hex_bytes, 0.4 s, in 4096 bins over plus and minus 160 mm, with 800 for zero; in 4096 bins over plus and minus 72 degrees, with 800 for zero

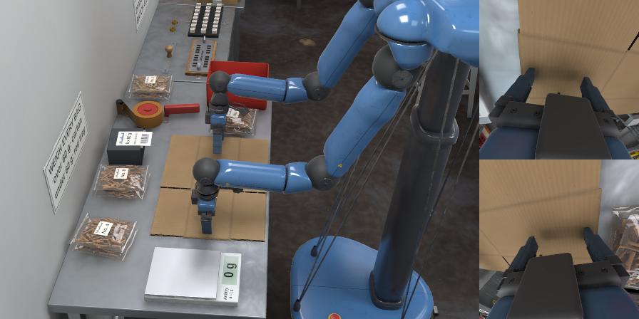R -45 1274 1602, -1 98 -20, 5 20 98, 94. L -65 1281 1259, 1 98 20, 6 -20 98, 94. Base. Camera 2112, 1 64 77, 100 -2 0

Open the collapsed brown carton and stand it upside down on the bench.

80469A78E8008008000007FF6AE7188008008000007FE801801
